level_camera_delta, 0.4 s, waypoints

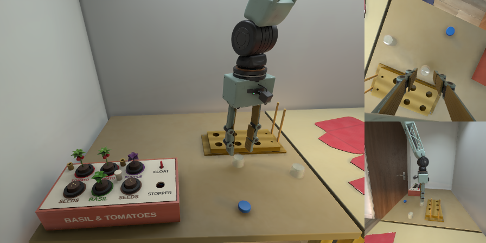R 180 406 556, 0 100 0, -96 -1 -27, 58. Base. Camera 487, -2 48 88, 100 4 0

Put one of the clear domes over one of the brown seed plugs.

R500544500500500499500 B500500500
